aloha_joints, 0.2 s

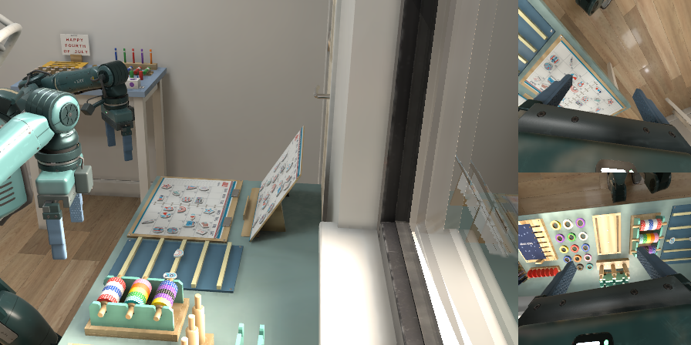R joints 131 68 -94 120 -58 111 -122, 316 -284 295, 0 0 -100, 0 100 0, 110. L joints 115 96 -95 130 -80 106 -114, 282 389 173, 0 1 -100, -51 86 0, 110. Torso joints 321. Base. Camera 576 -1168 795, 5 91 -41, 100 -5 2
[2.001, 1.682, -1.660, 2.277, -1.388, 1.858, -1.987, 1.00, 2.279, 1.187, -1.635, 2.098, -1.020, 1.934, -2.135, 1.00, 0.321, 0.000, 0.000, 0.000]

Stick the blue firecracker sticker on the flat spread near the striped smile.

done
